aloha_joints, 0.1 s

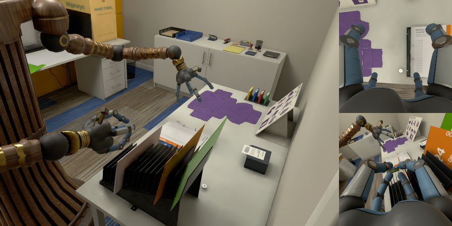R joints 63 89 -108 128 -38 5 -93, 604 -11 364, 31 91 -26, 35 -37 -86, 27, tips 0 -24 179, 24 0 179, 0 23 179, -23 0 178. L joints 84 66 -79 101 62 -72 133, 720 608 239, 54 0 -84, 44 -86 28, 195, tips 0 110 179, 110 0 179, 0 -110 179, -110 0 179. Torso joints 350. Base. Camera 988 -654 896, -27 81 -53, 93 35 6
[1.474, 1.159, -1.385, 1.755, 1.078, -1.253, 2.313, 1.00, 0.000, 0.110, 0.179, 0.110, 0.000, 0.179, 0.000, -0.110, 0.179, -0.110, 0.000, 0.179, 1.101, 1.546, -1.887, 2.238, -0.659, 0.080, -1.624, 0.14, 0.000, -0.024, 0.179, 0.024, 0.000, 0.179, 0.000, 0.023, 0.179, -0.023, 0.000, 0.178, 0.350, 0.000, 0.000, 0.000]

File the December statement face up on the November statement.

[1.474, 1.159, -1.385, 1.754, 1.078, -1.253, 2.314, 1.00, 0.000, 0.110, 0.179, 0.110, 0.000, 0.179, 0.000, -0.110, 0.179, -0.110, 0.000, 0.179, 1.183, 1.502, -1.817, 2.163, -0.712, 0.339, -1.714, 0.14, 0.000, -0.024, 0.178, 0.025, -0.001, 0.178, 0.000, 0.023, 0.179, -0.023, 0.000, 0.178, 0.350, 0.000, 0.000, 0.000]
